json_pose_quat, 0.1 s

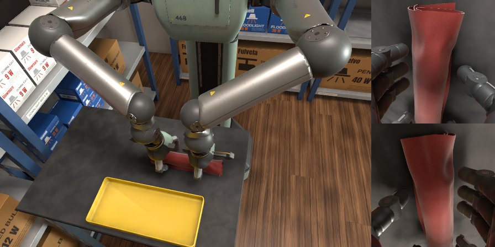R 467 -53 40, -24 6 -97, -97 4 24, 57, tips 0 -38 145, 23 36 147, 0 37 146, -23 36 147. L 471 67 41, -23 -4 -97, 97 -5 -23, 57, tips 0 38 145, 23 -36 147, 0 -36 147, -23 -36 147. Base. Camera 877 170 796, -58 -20 -79, -23 97 -8
{"right": {"position": [0.467, -0.053, 0.040], "rotation": [0.064, 0.685, -0.718, -0.105], "gripper": 0.057, "thumb": [0.000, -0.038, 0.145], "index": [0.023, 0.036, 0.147], "middle": [0.000, 0.037, 0.146], "ring": [-0.023, 0.036, 0.147]}, "left": {"position": [0.471, 0.067, 0.041], "rotation": [0.065, -0.717, -0.688, 0.097], "gripper": 0.057, "thumb": [0.000, 0.038, 0.145], "index": [0.023, -0.036, 0.147], "middle": [0.000, -0.036, 0.147], "ring": [-0.023, -0.036, 0.147]}, "base": [0.000, 0.000, 0.000]}

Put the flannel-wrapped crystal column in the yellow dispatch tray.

{"right": {"position": [0.460, -0.053, 0.030], "rotation": [-0.001, 0.692, -0.721, -0.036], "index": [0.023, 0.037, 0.146], "middle": [0.000, 0.036, 0.146], "ring": [-0.023, 0.037, 0.147]}, "left": {"position": [0.464, 0.066, 0.031], "rotation": [-0.002, -0.721, -0.692, 0.032], "gripper": 0.056, "middle": [0.000, -0.037, 0.147], "ring": [-0.023, -0.037, 0.147]}}
